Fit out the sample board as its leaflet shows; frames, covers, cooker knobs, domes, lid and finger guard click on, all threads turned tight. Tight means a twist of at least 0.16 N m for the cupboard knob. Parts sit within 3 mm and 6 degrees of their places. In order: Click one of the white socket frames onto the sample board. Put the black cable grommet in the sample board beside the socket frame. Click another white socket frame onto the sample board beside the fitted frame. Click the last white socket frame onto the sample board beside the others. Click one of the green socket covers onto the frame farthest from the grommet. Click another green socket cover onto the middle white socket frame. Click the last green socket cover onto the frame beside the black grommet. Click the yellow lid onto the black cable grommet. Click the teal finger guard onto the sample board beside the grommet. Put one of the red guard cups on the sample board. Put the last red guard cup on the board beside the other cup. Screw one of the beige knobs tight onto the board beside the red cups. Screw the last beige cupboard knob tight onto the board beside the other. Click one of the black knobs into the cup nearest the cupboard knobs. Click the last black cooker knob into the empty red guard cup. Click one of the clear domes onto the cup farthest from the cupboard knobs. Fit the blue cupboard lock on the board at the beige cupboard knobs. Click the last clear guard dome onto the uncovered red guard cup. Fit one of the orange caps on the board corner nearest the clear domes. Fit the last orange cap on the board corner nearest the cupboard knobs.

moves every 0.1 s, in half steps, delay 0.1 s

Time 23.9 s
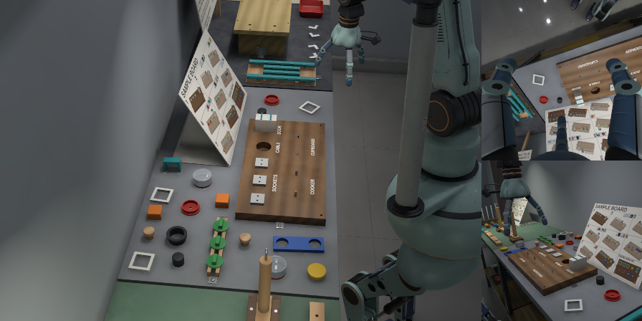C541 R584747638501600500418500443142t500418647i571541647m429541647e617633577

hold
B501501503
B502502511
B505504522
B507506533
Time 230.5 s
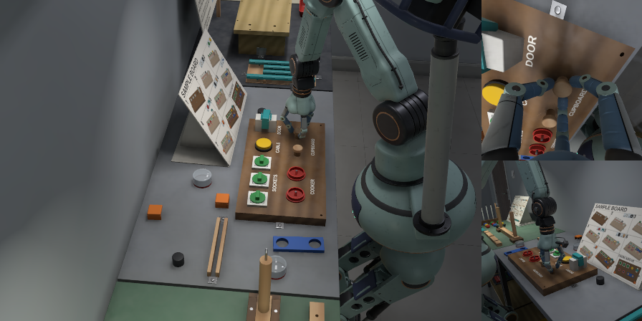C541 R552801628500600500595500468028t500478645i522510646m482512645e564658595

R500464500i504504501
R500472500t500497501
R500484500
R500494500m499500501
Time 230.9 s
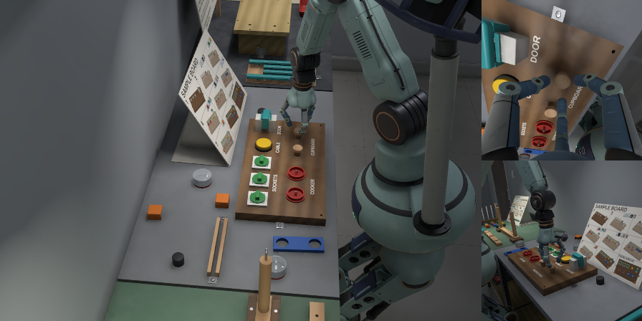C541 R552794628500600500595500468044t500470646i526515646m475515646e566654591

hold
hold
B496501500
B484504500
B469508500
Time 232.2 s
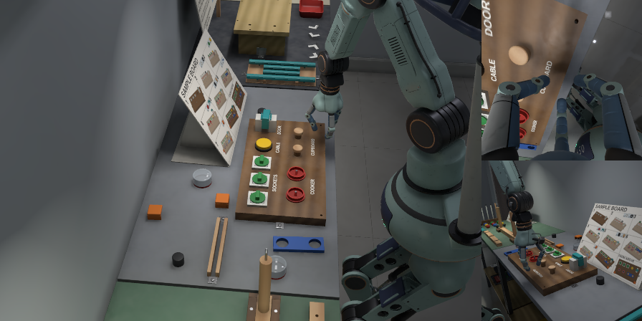C541 R572793620500600500595500467045t500470646i526515647m474515647e587654583

hold
hold
hold
hold
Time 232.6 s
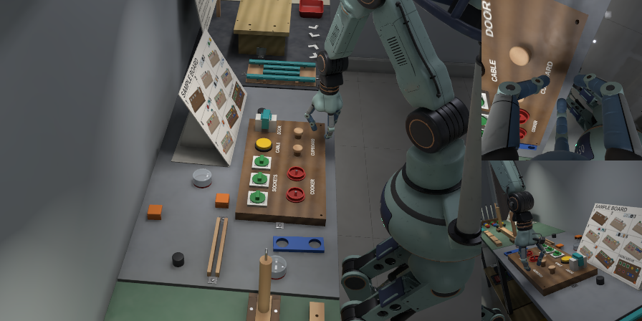C541 R572793621500600500595500467045t500470646i526515647m474515647e586654583

R495480506500492500500t500497500i502502500m498501500
R484464518500480500500t500496500i503502500m496502500
R456464545500456500500i503502500m497502500
R430474573500432500500
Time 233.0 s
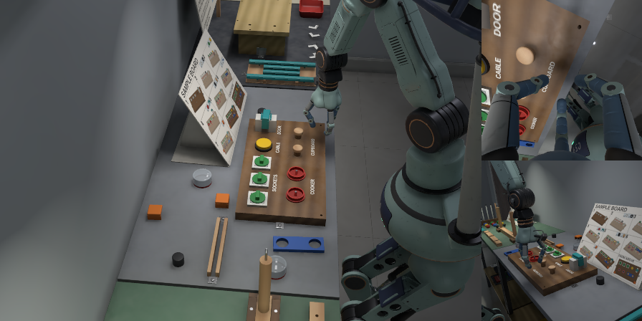C541 R571790622500600500596500472047t500468646i527516647m473516647e587652581

R420488583500418500500
R423496582500412500500
R427500577500412500500
R428502576500412500500
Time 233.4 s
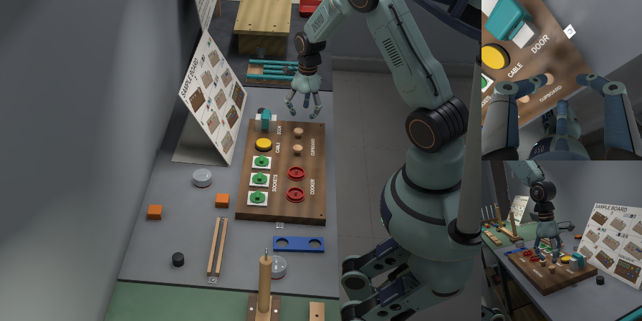C541 R554786639501600500595500531052t500466646i530517647m471517647e582659587

R427502577502410501500
R425504579502410501500
R421510581502412501500
R420520583502418501500
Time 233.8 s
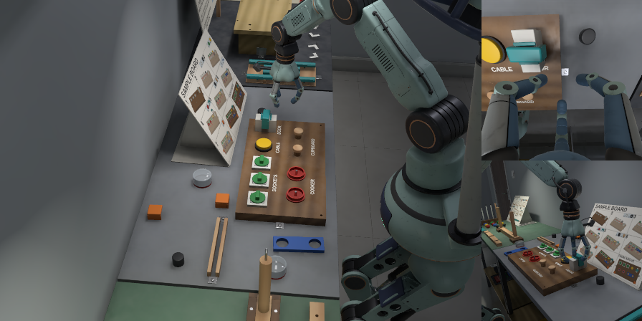C541 R538786656501600499555500584052t500466646i530517647m470517647e575673597

R438544566502436501500
R461564541502458501500
R481560518500480503500
R494544505
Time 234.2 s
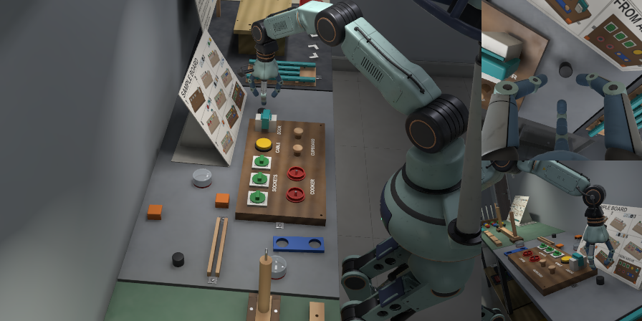C541 R525795670502600499510500600052t500466646i530517647m471517647e569694606

R500526500502500501500
R500510500
R500504500
hold
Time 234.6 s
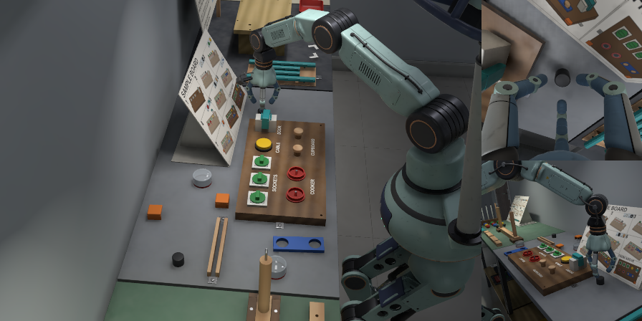C541 R524801670501600500507500600052t500466646i530517647m471517647e568698607

hold
hold
R499518502t500504500i496497500m505497500
R498536503
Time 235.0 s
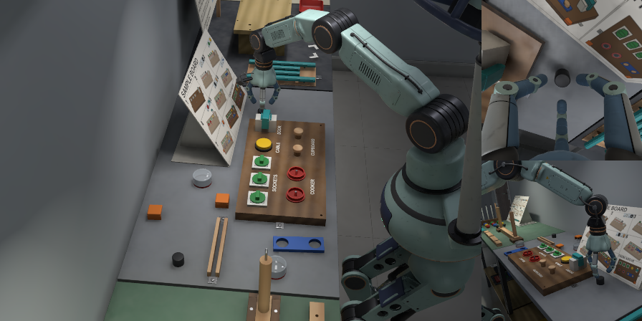C541 R524802670501600500507500600052t500466646i530517647m471517647e568698607

R499538502t500504500i496498500m505497500
R499526502t500504500i496498500m505497500
Rt500504500i496498500m505497500
R500502500t500504500i496498500m505497500
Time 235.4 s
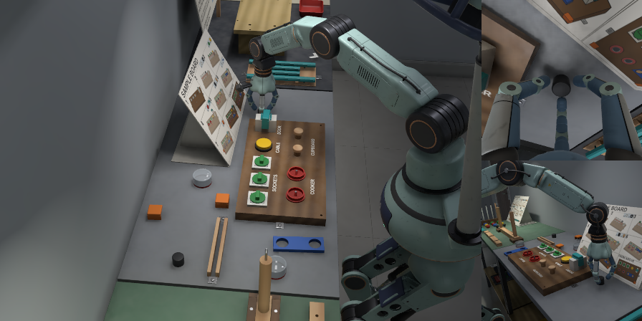C541 R524809671501600500507500600040t500472646i525514647m477514647e567703609

Rt500504500i496498500m505497500
Rt500504500i496498500m505497500
Rt500504500i496497500m505497499
Rt500504500i496497500m505497499
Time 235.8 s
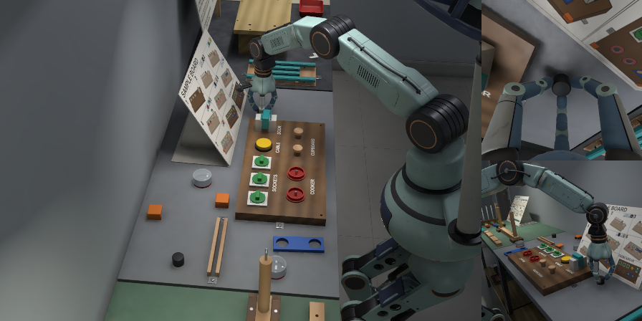C541 R524809671501600500507500600029t500476646i520512647m482510647e567704609

Rt500501500i499499500m502499499
Rt500505498i493496497m508495497
Rt500510496i487493493m514492493
Rt500513494i483491491m517490490
R500496500
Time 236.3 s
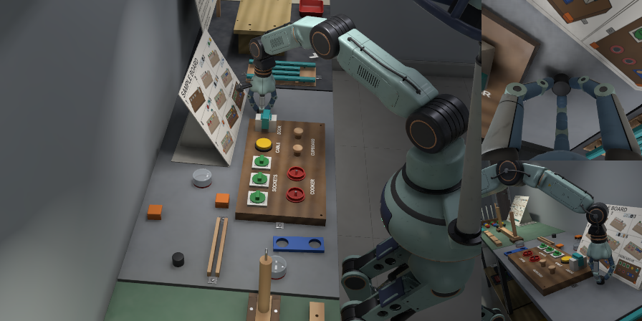C541 R524809671501600500507500600025t500478646i518510646m484509647e567703609

R500478500
R500450500
R500416500m515490491
R502390494
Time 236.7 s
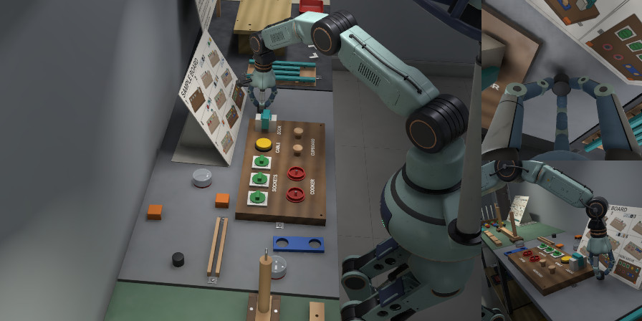C541 R524801671501600500507500600024t500478646i518510646m485509646e567700608

R508394469500498500500
R517416438500496500500
R524452405498492499500
R529484382498490499500
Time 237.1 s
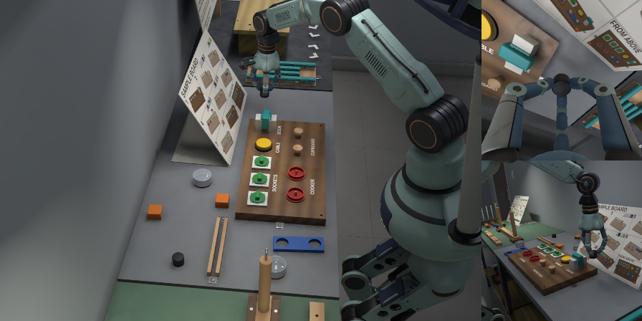C541 R526783664500600501506499600024t500478646i518510646m485509646e571681600

R532504374498490499500
R535510371498490499500
R533512370498488499500
R532512371498486499500
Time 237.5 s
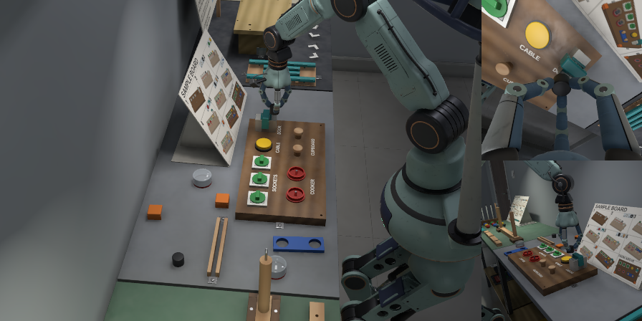C541 R534782634500600501497499600024t500478646i518510646m485509646e574663585

R532512374498488499500
R534512372498488499500
R535512371498488499500
R532516374498490499500
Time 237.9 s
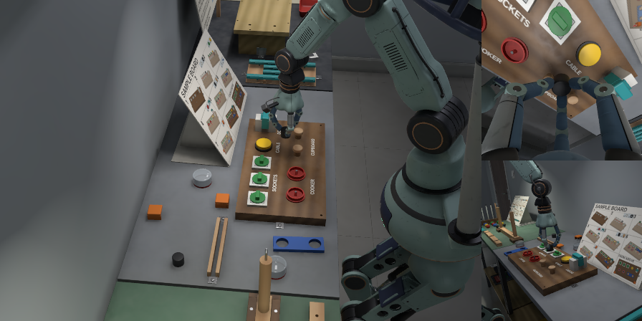C541 R541784606500600501487499599024t500478646i518510646m485509646e578653571

R528526390497492500500
R523534410497492500500
R513538442
R506536475
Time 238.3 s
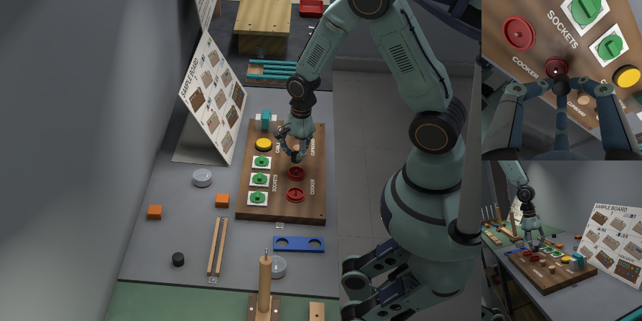C541 R547790584500600501481499598024t500478646i518510646m484509646e579649561

R502526494498500499500
R500512500
R500504500
R500502500
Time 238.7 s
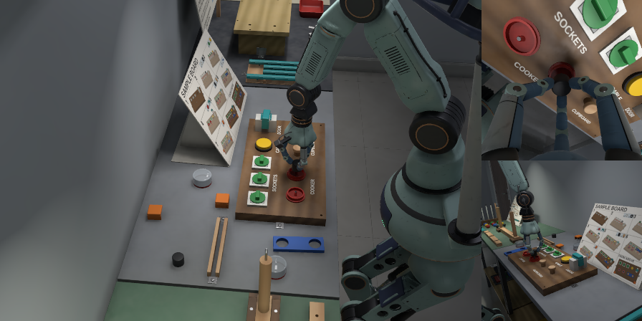C541 R548795582501600500481500598024t500478646i518510646m484509646e575652562

R499502502i485491492
hold
R500500500
hold
R500500500t500515493i482489490m518488489
R499504502t500523487i472484481m527483480
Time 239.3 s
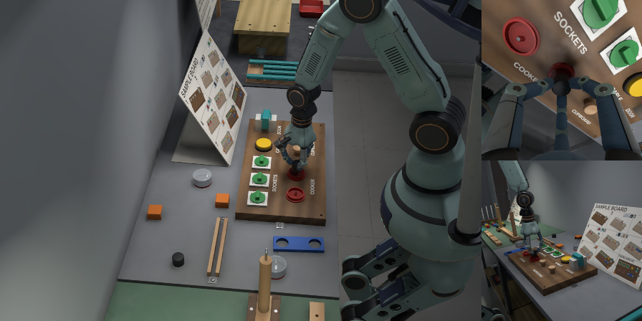C541 R547795582501600500481500598024t500478646i518510646m485509646e574652563

R499506502t500525486i470482479m529482478
R499508502497500500500m530481477
R500510500i471482479
R502512501500500500500
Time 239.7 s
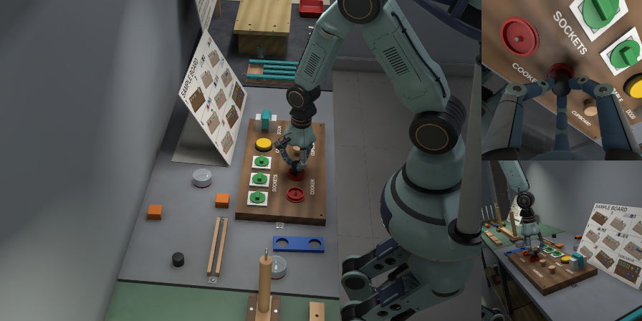C541 R547796583501600499481501598023t500479646i517510646m485509646e573653563

R500512500
R500512500
R500512500
R500512500
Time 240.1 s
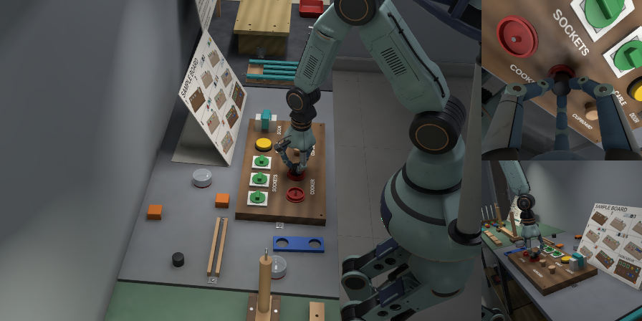C541 R547799583501600499481501598023t500479646i518510646m485509646e572655564

R500512500
R500512500
R499516502
R499520502
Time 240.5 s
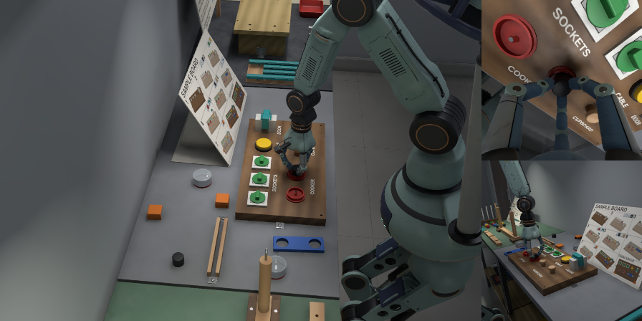C541 R547800583500600499481501598023t500479645i518510646m485509646e571656565

R500524500i470483479m530483477
R499500502
hold
hold
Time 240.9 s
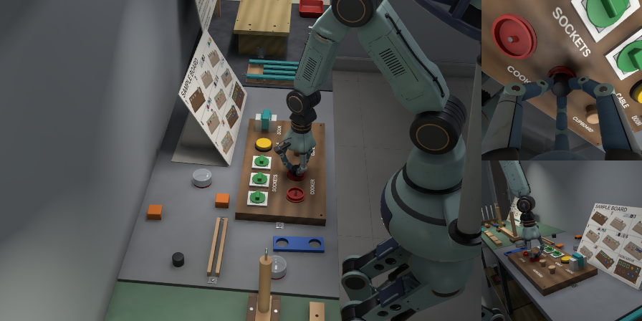C541 R547800583500600499481501598023t500478645i518510645m485509645e571656565

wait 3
R499500502
R499498502
hold
R499498502
hold
hold
Rt500513495i484491492m517491491
Rt500501500i499500500m501500500
Rt500498500i502501500m498501500
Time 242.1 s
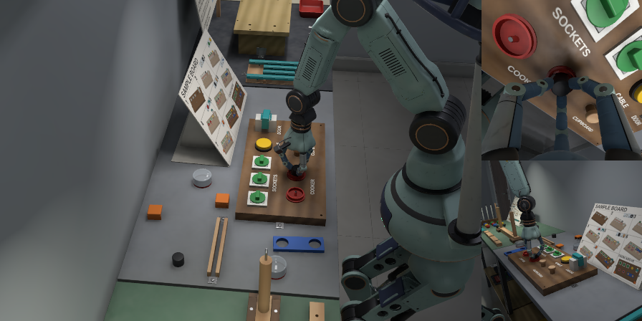C541 R547800583501600499481501598024t500477646i518510646m485509646e571656565

R500494500t500496500i503502500m497502500
R498478499t500490500i510506500m488507500
R492462491500496500500t500488500i510507500m487508500
R464458465500488500500t500494500m490506500
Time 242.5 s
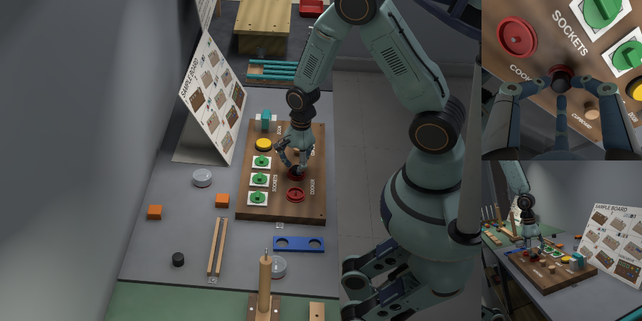C541 R547797583500600499481501598040t500469646i524513646m478513646e572654564

R434466438500482500500i504503500
R413480422500476500500
R408492416500472500500
R408500416500470500500
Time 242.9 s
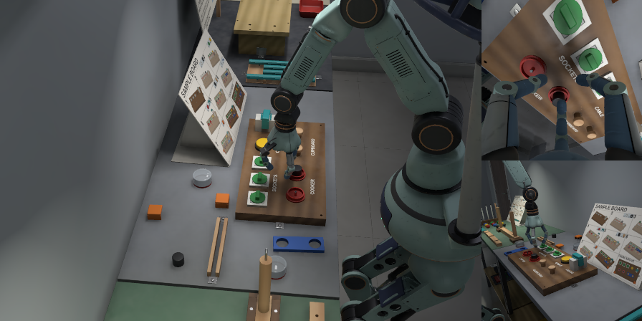C541 R535791571500600500469500595052t500466646i529517646m471517646e573652556

R407504415499466502500
R407504415497464500500
R408502413497464500500
R408502413499464502500
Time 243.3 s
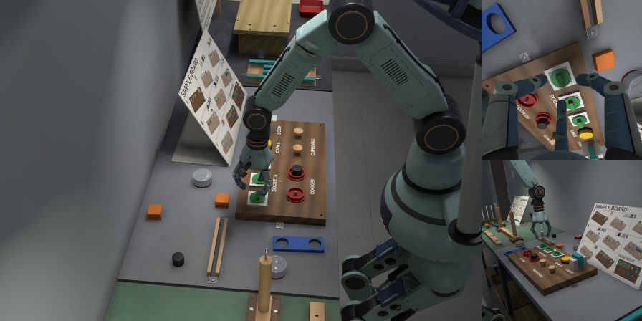C541 R515791553501600500446500584052t500466646i530517646m470517646e564657547

R408504416499464502500
R408504416499464502500
R408504416499464502500
R408502416499466502500
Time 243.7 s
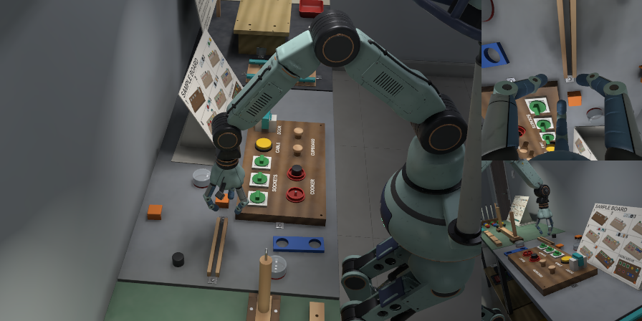C541 R495792535501600501426501567052t500466646i530517646m470517646e554667538

R408504416499468502500
R408506416499470502500
R411510418499472502500
R420520427499476502500
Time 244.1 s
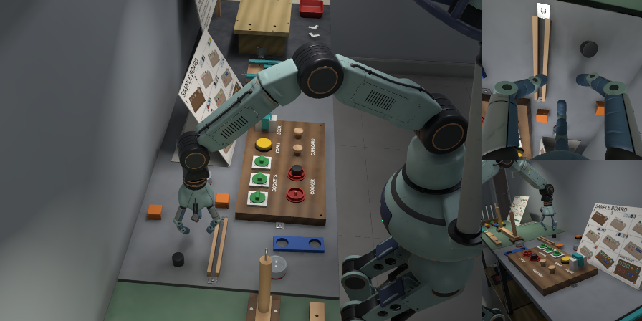C541 R472793514501600501410501544052t500466646i530517646m470517646e545681529

R436530442499482502500
R461536465500488503500
R484534485
R495522496499498502500
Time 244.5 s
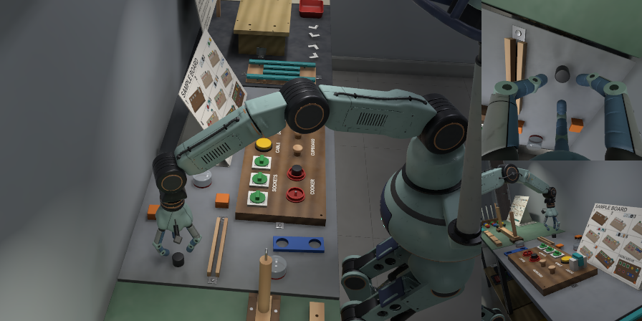C541 R461798504501600501406501533052t500466646i530517646m470517646e538701522

R500510500
hold
hold
R500522500t500504500i497498500m504498500
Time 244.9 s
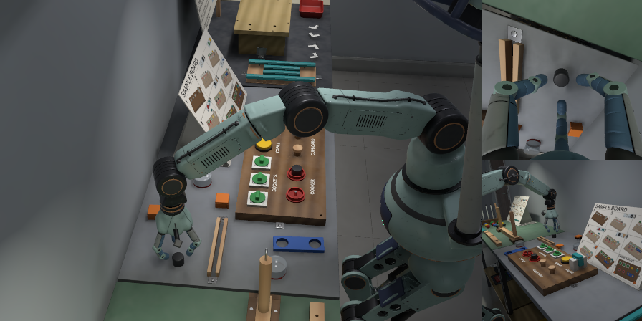C541 R461801503501600501405500532052t500466646i530517646m470517646e537703521

R500540500
R500540500
R502528501499500502500t500504501i497498501m504498501
R500514500i497498501
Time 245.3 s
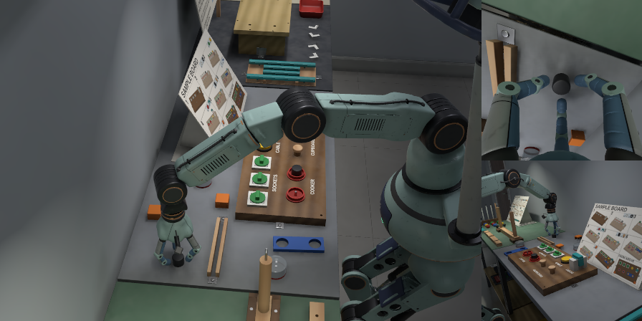C541 R461808503501600500405500532045t500470646i527516646m474515646e536707521

Rt500504500i497498500m504498500
Rt500506500i495497500m505497500
Ri495497500m505497500
Rt500505500m505497500
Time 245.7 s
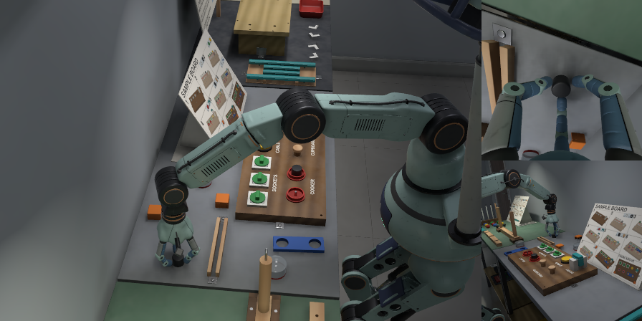C541 R461809503500600500405500533036t500474647i524514647m478513647e536707521

Rt500505500i495497500m505497500
Rt500501500i495497500m501499500
Rt500501499i499499499m502498499
Rt500506497i493496497m509495496
Rt500511495i489494494m514492493
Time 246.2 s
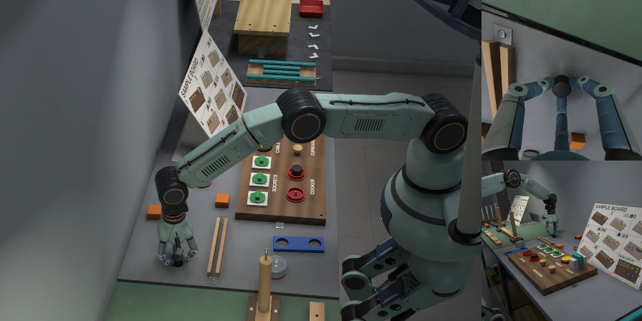C541 R461809503500600500405500532028t500478647i519511647m481511648e536707521

R502498501t500511496i488493494
R508480506500502500500
R519460514500504500500
R552452534500510500500
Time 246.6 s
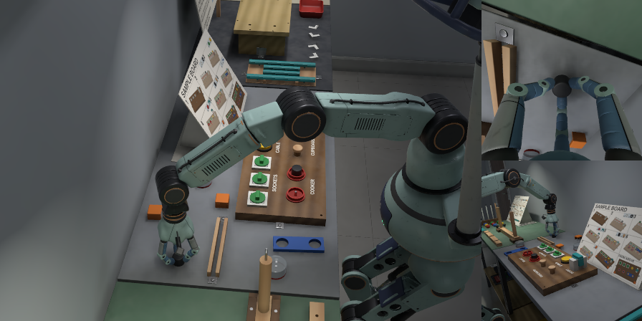C541 R461808504500600500406500533026t500479646i518511646m482511647e537705521

R585458557501514498500
R604464571501516498500t500510496i488493494m513491493
R609474575498518499500t500512495i486492493m515490492
R612478574500522497500t500513494i485491492m516489491
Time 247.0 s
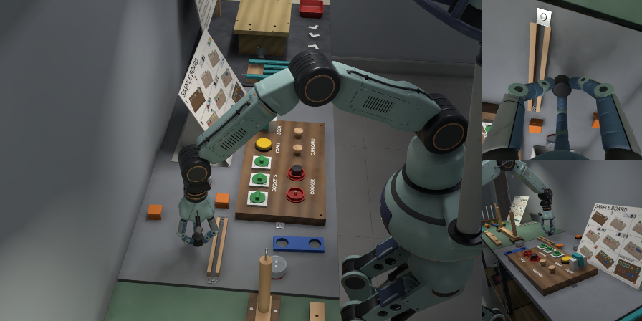C541 R477799514500600500409499541025t500479647i518510646m482511647e544682528

R612480574501522498500i484491492m517489491
R612480574501522498500
R611480576500524497500t500513494
R609480575500522497500
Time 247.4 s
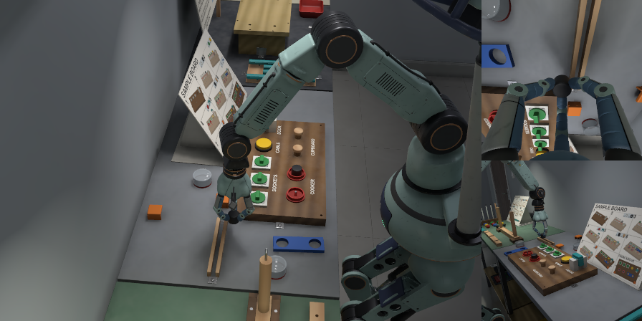C541 R499795528499600500416499554025t500480646i518510646m482510647e557664536

R611480576502522497500
R611482576502520497500
R609486575501520498500
R599498567501516498500
